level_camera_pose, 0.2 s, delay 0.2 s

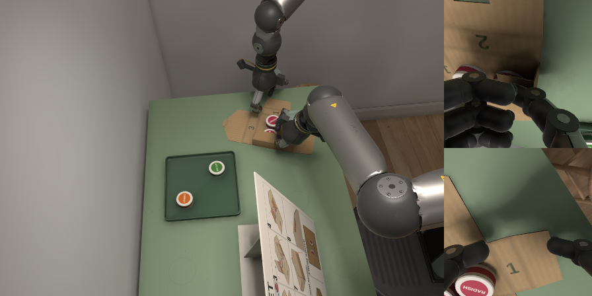R 74 939 812, 0 100 -4, 52 3 85, 52, tips 0 -36 132, 23 103 129, 0 34 134, -23 101 130. L 105 916 657, -33 88 34, -36 21 -91, 0, tips 0 -3 144, 23 -11 108, 0 -11 108, -23 -11 108. Camera 955, -5 82 57, 100 6 0
R519735453500600496552503585052t500500500i500500500m500500500r500500500 L526729414467588534464521409000t500500500i500500500m500500500r500500500

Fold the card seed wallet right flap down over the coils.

R519736457495600496568506573052r500502499 L526731414467588533464521409005t500514506i500500501m500500501r500500501
